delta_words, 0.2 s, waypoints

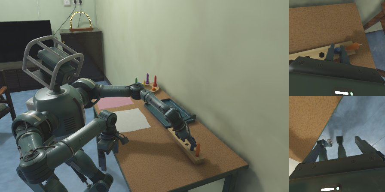R -142 685 782, 0 100 0, -32 0 -95, 110. L 270 742 974, 61 79 -3, -5 0 -100, 17. Base. Camera 1613, 0 43 90, 100 -1 0

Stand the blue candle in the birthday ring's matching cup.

L left 4 up 66 away 17 tipaway 0 close 6 B500500500
